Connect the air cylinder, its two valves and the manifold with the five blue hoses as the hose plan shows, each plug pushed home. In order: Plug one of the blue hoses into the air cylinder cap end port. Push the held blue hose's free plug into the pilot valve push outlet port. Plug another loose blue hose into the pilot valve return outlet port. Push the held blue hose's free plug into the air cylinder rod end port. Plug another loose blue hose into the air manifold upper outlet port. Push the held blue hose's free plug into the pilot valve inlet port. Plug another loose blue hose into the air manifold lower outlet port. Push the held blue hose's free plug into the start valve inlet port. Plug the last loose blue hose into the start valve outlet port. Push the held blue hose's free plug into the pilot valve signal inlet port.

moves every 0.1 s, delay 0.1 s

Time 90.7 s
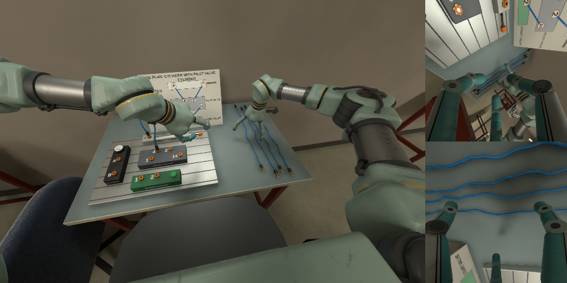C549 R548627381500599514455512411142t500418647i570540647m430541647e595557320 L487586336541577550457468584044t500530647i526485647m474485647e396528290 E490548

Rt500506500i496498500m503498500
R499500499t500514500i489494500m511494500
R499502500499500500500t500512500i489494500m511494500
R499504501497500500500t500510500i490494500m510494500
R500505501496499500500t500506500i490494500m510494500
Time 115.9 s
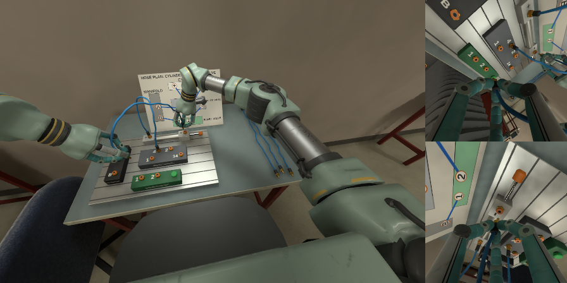C549 R465616375472596502511505401008t500487646i509505646m489506647e537558329 L428595314541587529485475596008t500511646i511493646m489494646e360543242 E490548

R506503501
R505503501
R504503500
R503504500
R502504499
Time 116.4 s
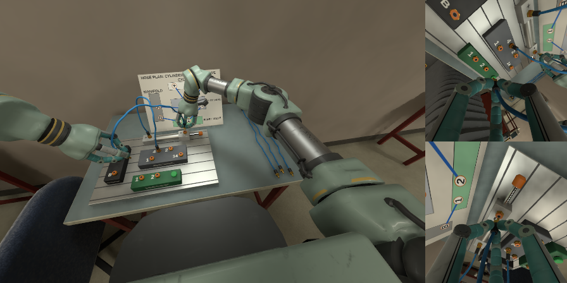C549 R466619376471596503511506401008t500487646i509505646m489506647e539559329 L428595314540587529485475596008t500511646i511493646m489494646e360543242 E490548

R500505498
R499505497
R498505497
R499504497
R500504498t499513494
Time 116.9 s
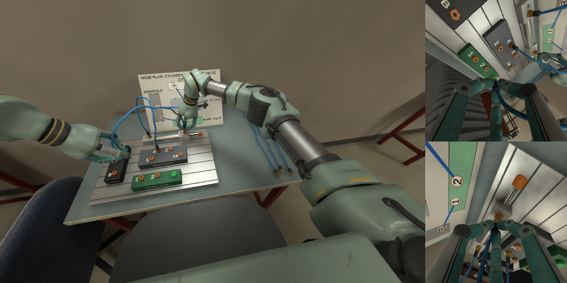C549 R466621376471596503511506401008t500487646i509505646m489506647e538561329 L428595314540587529485475596008t500511646i511493646m489494646e360543242 E490548

R501505498
R501506499t499514492i487492492m516487489
R501507499t499516491i485491490m518485487
R501508499t499517490i483490488m519484486
R501509499t499517491i484490489 L501498500
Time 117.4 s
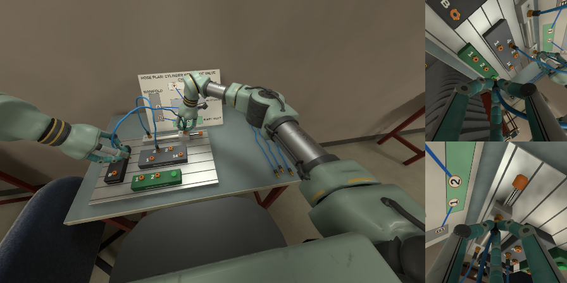C549 R465623376471596503511507401008t500488646i509505646m488506647e537562329 L428595314540587529485475596008t500511646i511493646m489494646e359543242 E490548

R501510499t499516491m519485487
R501512499t499516491
R501513499t499516491
R501512499t499516491 Lt499489494i487506493m513510492
Rt500515492i482489488m522488486
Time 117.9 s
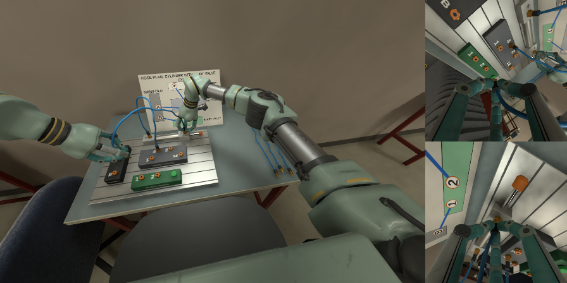C549 R465624376471596503511507401007t500488646i508506645m488506647e537563330 L428594314540587529485475596008t500511646i511493646m489494646e359543243 E490548

hold
R500499499
hold
hold
R501500499
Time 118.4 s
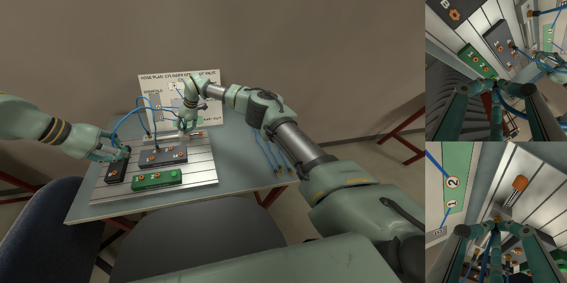C549 R465624376471596503511506401008t500488646i508506646m488507647e537563329 L428595314541587529485475596008t500511646i511493646m489494646e360543243 E490548

hold
hold
R501498499 Lt499489494i488508494m514509492
R501496499
hold
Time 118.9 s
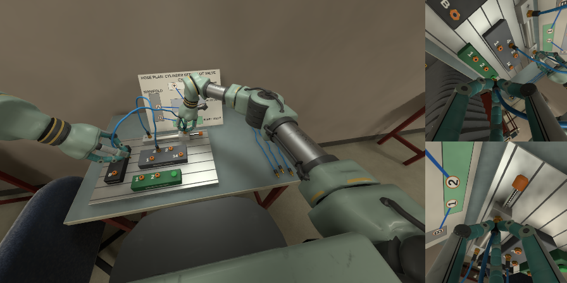C549 R465624376471596503511506401008t500488646i508506646m488507647e537563329 L428594314540587529485475596008t500511646i511493646m489494646e360543242 E490548

R501496499500500501500i481488486m521487486
hold
hold
hold
R501499499t500508496i490494494m511493494
R501499498t500501500i499500500m501500500
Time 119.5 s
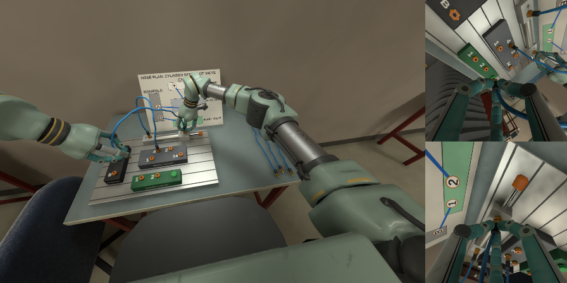C549 R465624375471596503511506401008t500488646i508506646m488507647e538563329 L428594314540587529485475596008t500511646i511493647m489494646e360543242 E490548

R505494497t500498500i501501500m499501500
R510486494t500497500i502501500m498501500
R519473490t500497499i503502499m497501499
R529462485t500492500i509504500m494503499 L503498499
R538457479t500485500i515508500m488507499 L509495500499496501500
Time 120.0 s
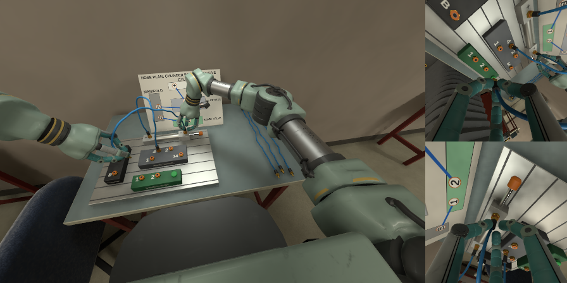C549 R469619374470595503510506401015t500484646i511508646m485509647e542561330 L428594314541587529485475596008t500511646i511493647m489494646e360543242 E490548

R543458473501499501500m490506500 L516492501497492503500
R545464464502497502500t500493500i509504501 L525491503495487505500
R546470458503496503500 L533492505494483506500t499489494i488508493m514508492
R546475453503495504500 L538494506493480506500
R546477452503495504500 L540496507493479506500
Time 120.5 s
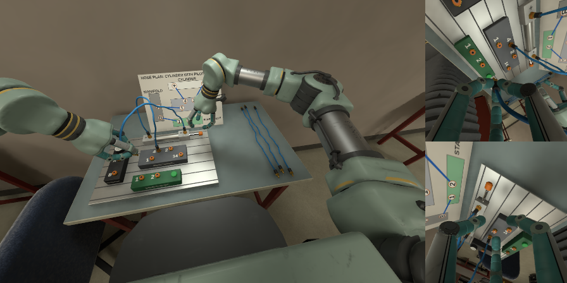C549 R487603361468594506513510401043t500470646i526515647m474515647e568552330 L436592315531590529471480594008t500511646i511493647m489494646e363539251 E490548

R546478451504495504500 L540498507493479506500
R545478451504495504500 L538500509493479507500t499487493i486509491m516509490e543477555
R545478451504495504500 L533503514493479507500t499489494i488508493m514508492e544480551
R544478452504495504500 L527507520493479507500t499489494e544486547
R538481458503495503500 L519512527492479506500t499489494e542494542
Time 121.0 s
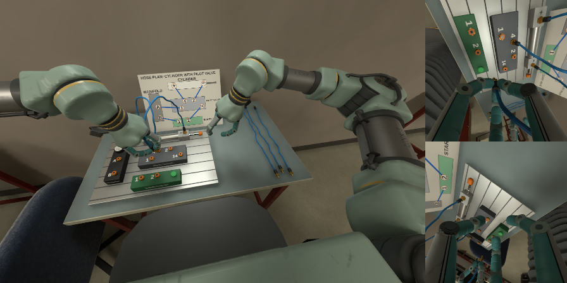C549 R506594341461592510519518403044t500470646i526515647m474515647e594549321 L451593320513596526445485582008t500511646i511493647m489494646e378529274 E490548

R530485466502496502500 L513517534492480506500
R518491479501497501500 L506520540493480506500
L502523544493480506500
L499525543494482506500
L498528539495485505500t499488494i487508492m515509491
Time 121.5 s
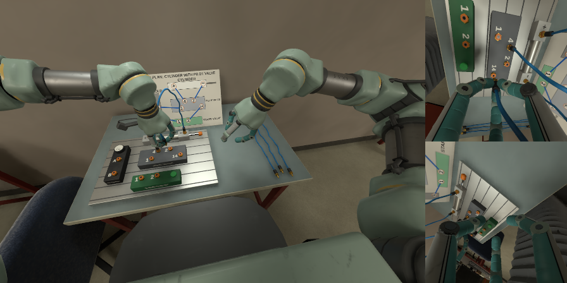C549 R516589330458590511523522405044t500470646i526515647m474515647e608548313 L455601336498599516424488564008t500511646i511493647m489494646e395529290 E490548

R499498498 L497528530498491503500t499487493i485510490m517510489
R499498498 L497526522t499485491i483511488m519511487
L497522515t500487493i483510489m517510489
L498517511t500489495i486508492m514508492
L498510506
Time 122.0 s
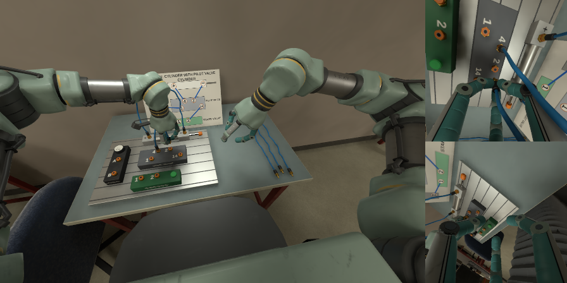C549 R516589330458590510523521405044t500470646i526515647m474515647e608548312 L454612347493599512418487556007t500511646i511494646m489494646e403536298 E490548

hold
L499500500500499500500t500489494i486508491m515508491
hold
hold
L500499498
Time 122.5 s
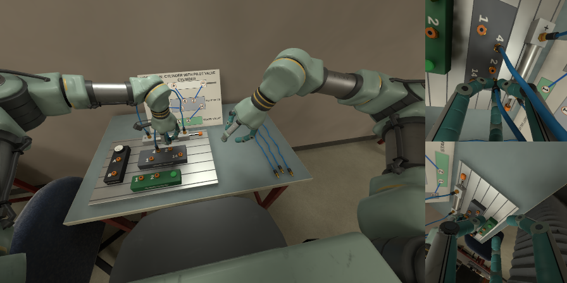C549 R515589330458590510523521405044t500470646i526515647m474515647e608548312 L453615349493599512418487556008t500511646i511493646m489494646e404539299 E490548

hold
L499500498
L498501498500501499500
L496503497
L495504497500500498500
L495504497
L495504497500500498500
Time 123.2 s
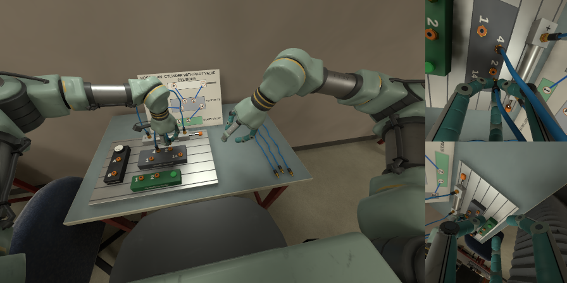C549 R515589330458590510523521405044t500470646i526515647m474515647e608548312 L453616348494599512418488556008t500511646i511493646m489494646e403540298 E490548

L495504497
L495505497
L496505497500500499500
L498505498
L500505499500500499500
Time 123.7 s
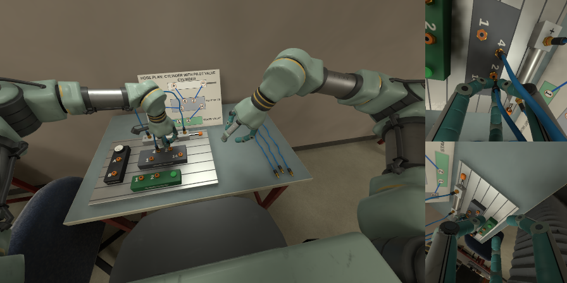C549 R516589330458590510523521405044t500470646i526515647m474515647e608548312 L451619348496599512418490556008t500511646i511493646m489494646e400542297 E490548

L501505500
L502505500
L501506500
L501506499
L500506499
